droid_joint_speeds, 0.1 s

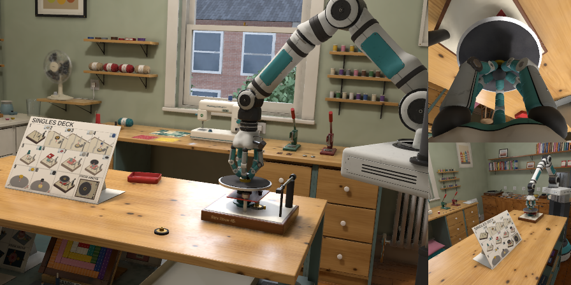R joints -17 37 102 0 41 -3, 576 164 155, 0 0 -100, 94 34 0, 23, tips 0 -20 146, 18 -5 146, 11 15 146, -11 16 146, -19 -6 146. Torso joints 781. Base. Camera -570 1277 538, 75 -63 -17, -64 -77 5

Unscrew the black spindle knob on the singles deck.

[0.01, 0.00, -0.01, 0.05, 0.02, -1.89, 0.95, 0.000, 0.000, 0.000, 0.000, 0.000, 0.000, 0.000, 0.000, 0.000, 0.000, 0.000, 0.000, 0.000, 0.000, 0.000, 0.000, 0.000, 0.000, 0.00]
